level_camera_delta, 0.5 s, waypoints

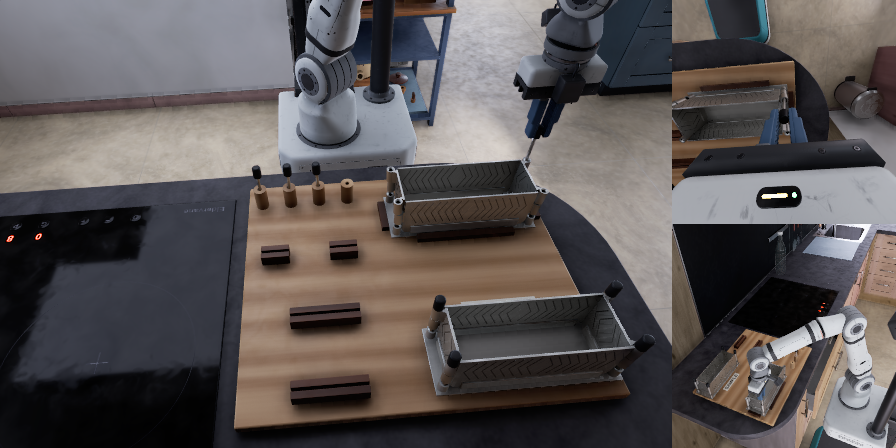R 323 458 596, 0 100 -1, 100 0 8, 13. Base. Camera 626, -2 76 65, 100 2 0

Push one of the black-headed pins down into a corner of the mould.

R499538499500500500487 B500500500
